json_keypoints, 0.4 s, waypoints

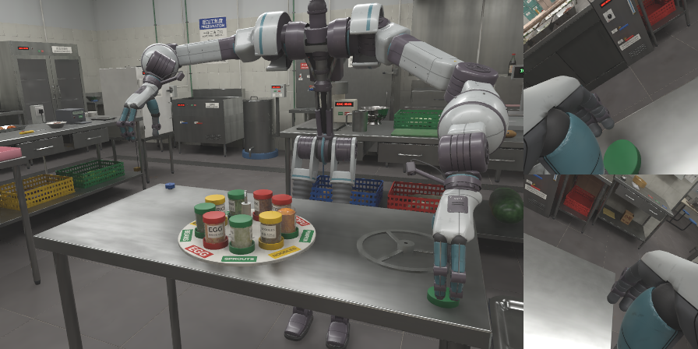R 578 -462 245, 1 0 -100, 97 -26 1, 75, tips 21 10 153, 30 106 155, 6 105 154. L 893 473 48, 1 0 -100, -100 -1 -1, 74, tips 21 -11 153, 30 -106 155, 5 -105 154. Base. Camera 1666 423 445, -89 -37 -25, -38 92 -3
{"right": {"points": [577.4, -461.7, 365.3, 532.2, -449.3, 245.0, 624.1, -473.7, 245.5], "thumb": [21.3, 10.0, 152.9], "index": [30.0, 105.6, 154.6], "middle": [6.0, 105.4, 154.3]}, "left": {"points": [891.7, 472.7, 167.7, 846.0, 472.3, 47.2, 939.7, 473.2, 48.2], "thumb": [21.1, -11.3, 153.2], "index": [29.8, -105.8, 154.8], "middle": [5.5, -105.1, 154.3]}, "base": [0.0, 0.0, 0.000]}

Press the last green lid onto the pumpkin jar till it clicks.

{"right": {"points": [577.5, -461.9, 365.7, 532.3, -449.5, 245.4, 624.3, -473.8, 246.0], "thumb": [21.4, 9.5, 152.9], "index": [29.9, 105.3, 154.6], "middle": [5.6, 105.4, 154.3]}, "left": {"points": [890.9, 472.6, 140.8, 851.1, 472.6, 20.4, 933.0, 472.7, 21.2], "thumb": [21.2, -17.4, 153.2], "index": [29.8, -99.8, 154.9], "middle": [5.5, -97.5, 154.3]}}
